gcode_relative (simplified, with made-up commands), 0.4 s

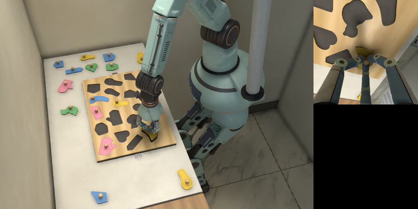R 313 208 42, -1 -1 -100, -98 17 1, 8, tips 0 -12 146, 12 7 146, -9 5 146. Base. Camera 516 1021 1103, -18 -65 -74, -96 27 0

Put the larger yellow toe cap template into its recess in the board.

G91 G1 X0.8 Y2.9 Z-4.1 A0.0 B0.0 C-1.4 S0.0
